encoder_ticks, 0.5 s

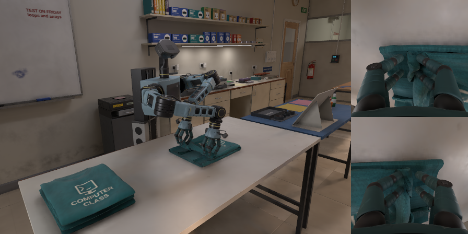R joints 89 49 -102 105 -96 91 -9, 437 -241 827, -10 -21 -97, -41 -88 24, 24, tips 18 -21 131, 19 20 131, -19 19 131, -19 -20 131. L joints 105 -11 -112 103 -79 49 170, 245 -160 826, -10 -22 -97, 46 86 -24, 24, tips 18 21 131, 19 -20 131, -19 -19 131, -19 19 131. Torso joints 630. Base. Camera 756 -1333 1346, -41 87 -27, 91 42 -3
3063,2607,885,3244,957,3086,1951,24,18,-21,131,19,20,131,-19,19,131,-19,-20,131,3240,1919,774,3220,1149,2606,3987,24,18,21,131,19,-20,131,-19,-19,131,-19,19,131,630,0,0,2048

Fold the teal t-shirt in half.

3068,2628,877,3262,951,3105,1948,36,18,-26,131,19,27,131,-19,26,131,-19,-27,131,3221,1916,783,3214,1141,2585,3943,36,18,26,131,19,-27,131,-19,-26,131,-19,34,131,630,0,0,2048
